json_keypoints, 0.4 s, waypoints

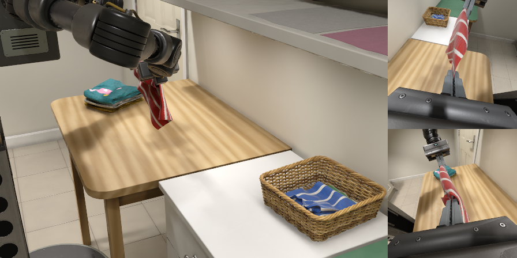R 394 -209 291, 14 88 -46, 99 -10 11, 2. L 395 7 266, 11 -76 -64, -99 -5 -11, 2. Camera -36 -1467 691, 37 83 -40, 91 -42 -2
{"right": {"points": [377.8, -314.8, 346.1, 383.5, -208.2, 290.1, 405.3, -210.4, 292.6]}, "left": {"points": [382.2, 98.7, 342.5, 384.2, 6.5, 265.0, 405.9, 7.5, 267.4]}}

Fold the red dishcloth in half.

{"right": {"points": [377.6, -314.7, 346.3, 384.3, -208.2, 290.5, 404.1, -210.2, 292.7]}, "left": {"points": [382.2, 103.3, 343.9, 385.3, 11.1, 266.5, 405.1, 12.0, 268.7]}}
